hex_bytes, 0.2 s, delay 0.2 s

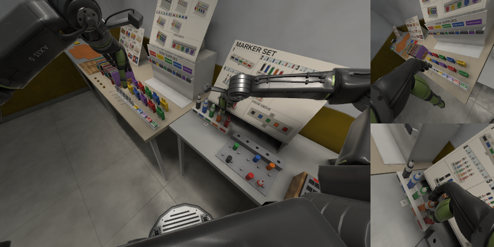R 175 412 439, 0 100 -1, 20 1 98, 27, tips 14 26 124, 24 68 125, 7 68 125, -10 40 63, -21 39 58. L -212 223 420, 0 100 0, 21 0 -98, 96, tips 15 12 123, 21 -106 124, 4 -106 125, -13 -107 122, -28 -104 102. Base. Camera 524, 0 75 66, 100 0 0

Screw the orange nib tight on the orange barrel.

8027FA806808804442B828008008008008008008008008007FE803810800800800800800800800800800000800800800800800800800800800800800800800800800800800800
